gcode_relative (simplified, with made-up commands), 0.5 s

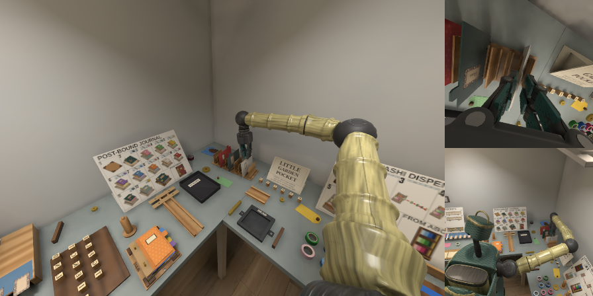R 739 -557 136, -17 -9 -98, -88 -43 19, 17. Base. Head -29 30. Camera 130 -45 635, 76 -42 -50, -49 -87 0

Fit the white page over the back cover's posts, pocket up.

G91 G1 X-2.3 Y-1.0 Z-15.2 A-0.3 B0.3 C-0.1 S16.6
